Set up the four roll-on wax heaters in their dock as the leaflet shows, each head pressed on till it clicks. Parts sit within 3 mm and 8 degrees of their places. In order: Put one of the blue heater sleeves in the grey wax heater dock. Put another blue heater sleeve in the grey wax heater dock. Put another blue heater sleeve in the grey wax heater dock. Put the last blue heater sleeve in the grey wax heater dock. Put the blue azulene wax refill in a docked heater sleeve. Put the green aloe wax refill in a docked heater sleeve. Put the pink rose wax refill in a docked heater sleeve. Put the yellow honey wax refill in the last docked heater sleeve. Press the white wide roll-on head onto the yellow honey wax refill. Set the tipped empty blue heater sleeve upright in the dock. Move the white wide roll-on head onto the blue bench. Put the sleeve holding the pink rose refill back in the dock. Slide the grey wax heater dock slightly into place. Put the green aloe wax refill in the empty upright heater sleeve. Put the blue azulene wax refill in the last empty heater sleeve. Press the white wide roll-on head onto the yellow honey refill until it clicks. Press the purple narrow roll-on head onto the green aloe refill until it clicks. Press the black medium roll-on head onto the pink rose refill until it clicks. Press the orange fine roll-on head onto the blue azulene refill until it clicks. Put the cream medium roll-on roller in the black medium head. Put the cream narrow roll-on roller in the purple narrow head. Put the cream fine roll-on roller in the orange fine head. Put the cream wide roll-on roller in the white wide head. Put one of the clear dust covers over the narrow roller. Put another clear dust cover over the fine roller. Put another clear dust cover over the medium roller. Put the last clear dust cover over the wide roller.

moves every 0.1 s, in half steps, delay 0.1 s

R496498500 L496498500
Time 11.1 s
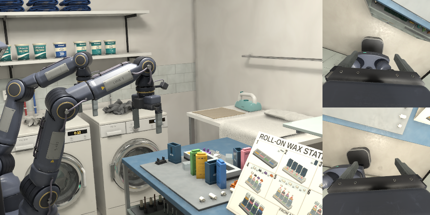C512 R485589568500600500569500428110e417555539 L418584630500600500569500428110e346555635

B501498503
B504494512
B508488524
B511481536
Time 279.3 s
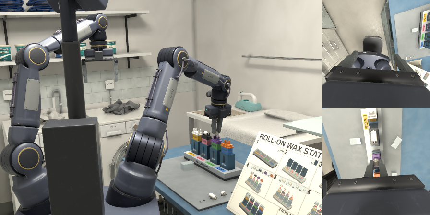C512 R558613636493599515590500543015e511526576 L438547613500600500599500511110e390519559

R500506492
R500506492
R500504494
R502504494498500498500
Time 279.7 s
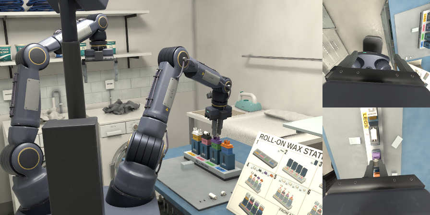C512 R558615635492598516590500543015e511526575 L438547613500600500599500511110e390519559

R500504496488500493500
R498502500479500489500
R496500502483500491500
hold
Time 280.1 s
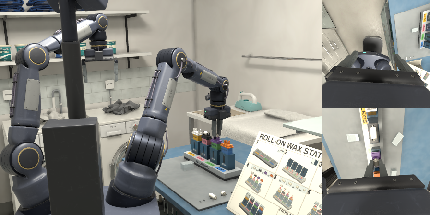C512 R558616636497600506590499544015e509527579 L438547613500600500599500511110e390519559

hold
hold
hold
hold
R498498498494500498500
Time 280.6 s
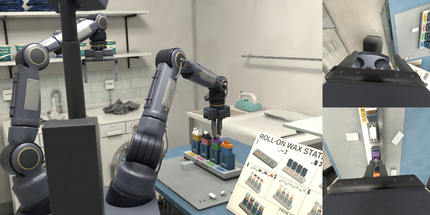C512 R558616636498600505590499543015e509528580 L438547613500600500599500511110e390519559

R498498500490500495511e487510523
hold
hold
hold
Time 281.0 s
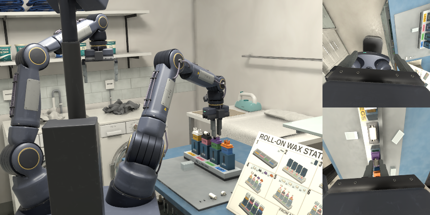C512 R558616636501600500590499544026e507529582 L438548613500600500599500511110e390519559

hold
hold
hold
R498486498
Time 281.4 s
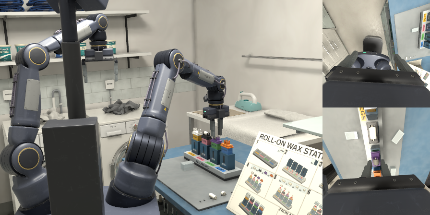C512 R558616636501600501590499544026e507529582 L438547613500600500599500511110e390519559

R498472494
R497462480500500500500
R494462460
R492476430
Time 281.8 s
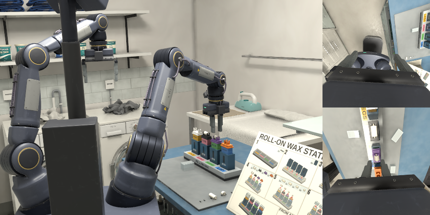C512 R558610632500600500590499544026e507525577 L438547613500600500599500511110e390519559

R492492404
R492508392
R491522390
R489532390498498500500
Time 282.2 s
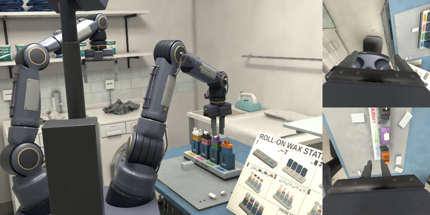C512 R557610613501600501590499543026e508520562 L438547613500600500599500511110e390519559

R490538396
R492546398
R492554400
R491562408
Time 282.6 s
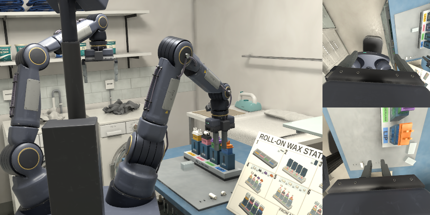C512 R555621589500600500590499544026e512518540 L438547613500600500599500511110e390519559

R491570414
R492580426500500502500
R494584440
R498576460500500498500
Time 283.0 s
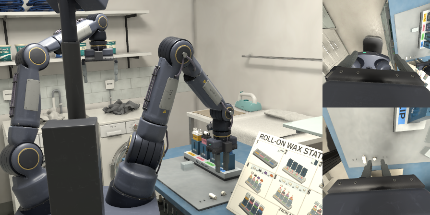C512 R554639573499600500590501544026e512518550 L438547613500600500599500511110e390519559

R499566476
R499548488
R498530494
hold
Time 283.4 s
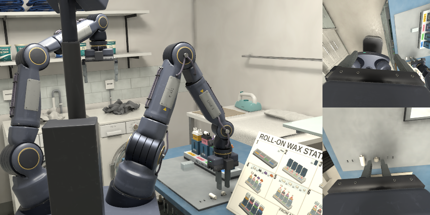C512 R554650570500600500590500544026e516523562 L439548613500600500599500511110e390519559

R498500500
hold
hold
hold
R500508498500502500500
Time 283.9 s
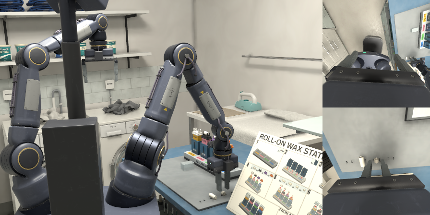C512 R554650570500600500590500544026e516523563 L438547613500600500599500511110e390519559

R500516498500504500500
R500516500498504500500
R500514500500504500487
R498508498
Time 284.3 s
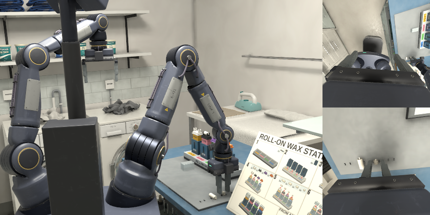C512 R554654570500600500591500542026e519525566 L438548613500600500599500511110e390519559

R498502496
hold
hold
hold
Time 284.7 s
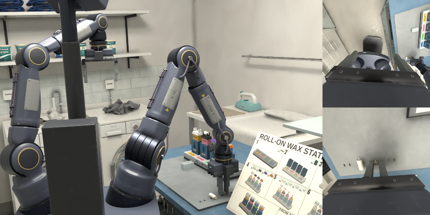C512 R554655570500600500591500541015e519526566 L438547613500600500599500511110e390519559

hold
R500498498500500500497
hold
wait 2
R498486498
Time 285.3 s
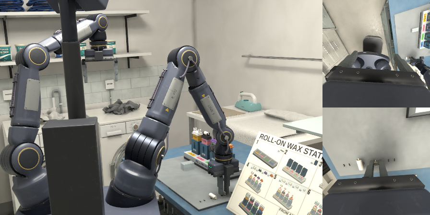C512 R554655570500600500591500541015e519526567 L438547613500600500599500511110e390519559

R498470498e477484489
R498444500e464470464
R498424504
R503408518504498502500
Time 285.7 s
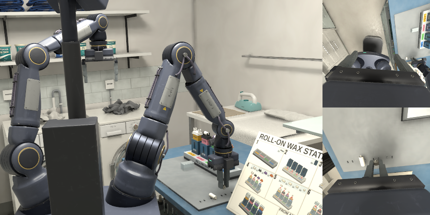C512 R554646570500600500591500542015e515522562 L438547613500600500599500511110e390519559

R506404536508498504500
R513410553510500505500
R518418567510500505500
R519424583512498505500
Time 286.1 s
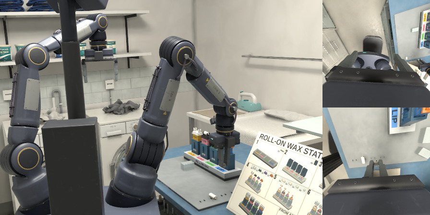C512 R557625582497600507591500542015e513518536 L439547613500600500599500511110e390519559

R517434591512498505500
R522442597512498505500
R522452597512498505500
R522464595512498505500
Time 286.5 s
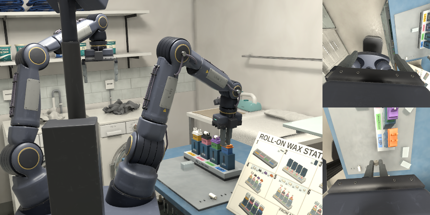C512 R562612602492598516590500544015e509518553 L438547613500600500599500511110e390518559

R521476587512498505500
R516492567
R511508545504500502500
R505516522
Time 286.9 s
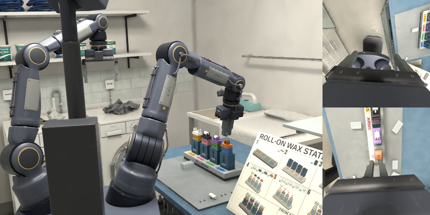C512 R566611618489597521590501544015e510522569 L438547613500600500599500511110e390518559

R500518506502500500500
R498510498
hold
hold
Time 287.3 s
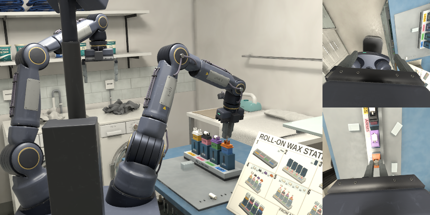C512 R566613619489597521590500544015e511523571 L438547613500600500599500511110e390518559

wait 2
R500500496
R500504494502500498500
R500506492
R500506492
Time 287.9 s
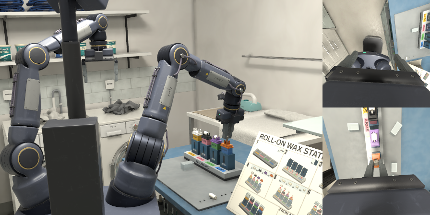C512 R566614618490597522590499544015e511523570 L438547613500600500599500511110e390518559

R502506494
R500504494498502500500
R500502496492502496500e489506519
R498500498483500491500
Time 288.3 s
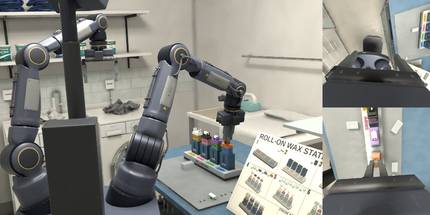C512 R567616617491598520590500544015e510524572 L439547613500600500599500511110e390519559

R496500500479500489500
R496500500481500491500
R498500498488500495500
hold
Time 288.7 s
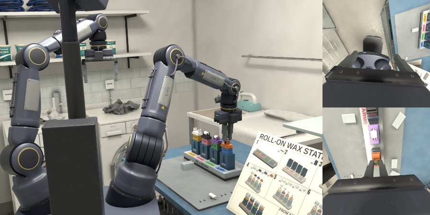C512 R566616618497600508590500544015e507525576 L438548613500600500599500511110e390519559

hold
R498498498494500496500
R498498500488500493510
R498498500490500495500
